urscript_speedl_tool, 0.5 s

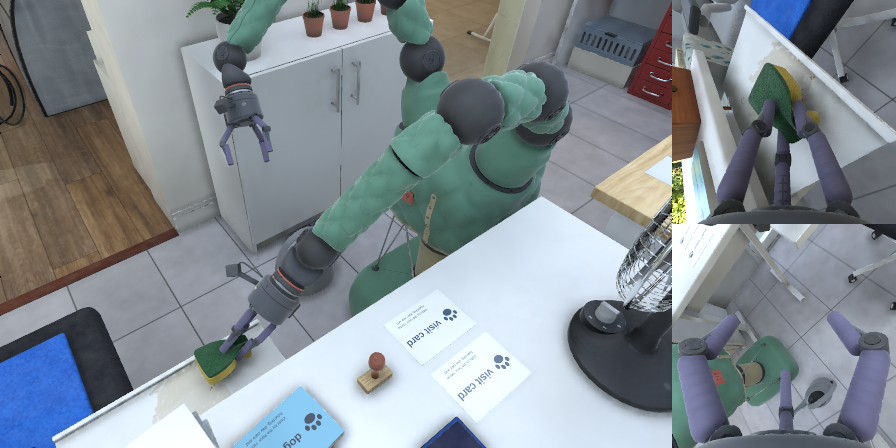R -182 621 846, 26 67 -69, -94 1 -33, 102. L -190 751 440, -64 59 -48, -28 40 87, 25. Camera 1462, 0 70 71, 100 0 0

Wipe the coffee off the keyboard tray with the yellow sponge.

speedl(in_tool([0.000, 0.000, 0.000, 0.00, 0.00, 0.00]), a=5) # right
rq_move(0) # right
speedl(in_tool([-0.089, 0.036, -0.154, 0.02, 0.05, 0.00]), a=5) # left
rq_move(201) # left
